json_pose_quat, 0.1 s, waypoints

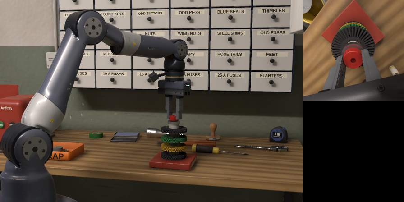R 517 -239 172, 0 0 -100, 28 96 0, 30. Camera -778 -781 406, 89 43 -13, 44 -90 0
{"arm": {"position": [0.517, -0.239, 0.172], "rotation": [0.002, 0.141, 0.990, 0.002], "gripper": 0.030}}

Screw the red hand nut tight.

{"arm": {"position": [0.517, -0.240, 0.172], "rotation": [-0.002, 0.135, 0.991, 0.003], "gripper": 0.000}}
